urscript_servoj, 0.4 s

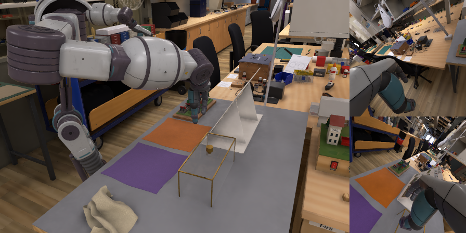R joints 93 109 -100 118 113 -50 -49, 379 -540 1060, 0 1 -100, 70 72 0, 63, tips 21 16 153, 33 100 155, 9 99 155. L joints 77 88 -74 130 60 -61 49, 522 403 1128, 0 0 -100, -100 0 0, 35, tips 21 -20 153, 21 -96 155, 9 -54 93. Torso joints 568. Base. Camera -98 -1350 1506, 38 82 -44, 90 -44 -3
servoj([1.6267, 1.8952, -1.7480, 2.0567, 1.9649, -0.8692, -0.8528]) # right
rq_move(120) # right
set_thumb([0.021, 0.016, 0.153]) # right
set_index([0.033, 0.100, 0.155]) # right
set_middle([0.009, 0.099, 0.155]) # right
servoj([1.3392, 1.5412, -1.2898, 2.2653, 1.0429, -1.0647, 0.8603]) # left
rq_move(180) # left
set_thumb([0.021, -0.020, 0.153]) # left
set_index([0.021, -0.096, 0.155]) # left
set_middle([0.009, -0.054, 0.093]) # left
set_torso([0.568])
set_base([0.000, 0.000, 0.0000])

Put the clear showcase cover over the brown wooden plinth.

servoj([1.6609, 1.9296, -1.7835, 1.9023, 2.0711, -0.9668, -1.0745]) # right
rq_move(131) # right
set_thumb([0.021, 0.020, 0.153]) # right
set_index([0.033, 0.097, 0.155]) # right
set_middle([0.009, 0.096, 0.155]) # right
servoj([1.3379, 1.5381, -1.2913, 2.2628, 1.0422, -1.0658, 0.8600]) # left
set_index([0.022, -0.096, 0.155]) # left
set_middle([0.009, -0.055, 0.092]) # left
set_base([0.000, 0.000, -0.0002])
